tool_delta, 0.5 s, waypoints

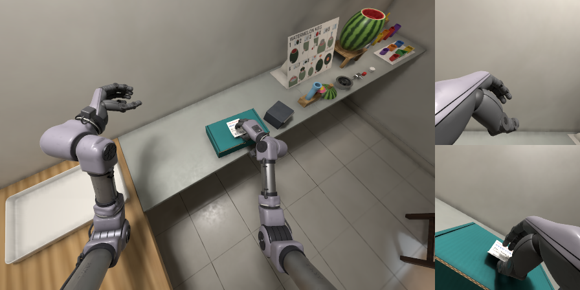R 112 677 408, -34 86 39, -38 -51 77, 30, tips 15 23 124, 22 68 125, 5 68 125, -13 68 122, -33 70 110. L -277 385 363, 64 48 61, 61 16 -77, 40, tips 15 -19 125, 23 -74 126, 5 -74 126, -13 -75 121, -34 -75 109. Base. Camera 1543, 0 90 44, 100 0 0

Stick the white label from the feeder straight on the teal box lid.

R495502509540491500509t499494500i500507500m500507500r500507500l499506500 L500500500500500500501t500500500i500501500m500501500r500500500l500501500 B500500500
